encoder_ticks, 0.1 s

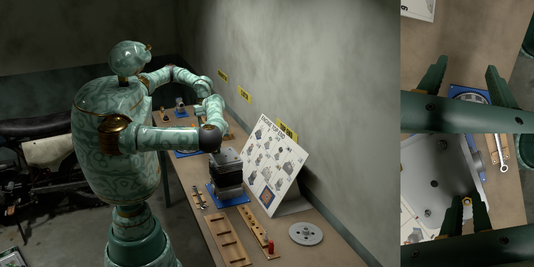R joints 93 7 -89 98 -129 110 138, 398 38 207, 0 0 -100, -99 -13 0, 15. L joints 84 71 -81 131 -121 94 136, 370 251 207, 7 -20 -98, -97 -26 -1, 56. Torso joints 354. Base. Camera 380 -1330 976, -3 89 -45, 100 0 -6
3101,2127,1030,3159,575,3305,3612,15,3000,2852,1127,3539,672,3122,3600,56,354,0,0,2048

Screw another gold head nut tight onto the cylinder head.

3110,2127,1019,3159,591,3290,3545,27,3000,2852,1127,3538,673,3122,3600,56,354,0,0,2048
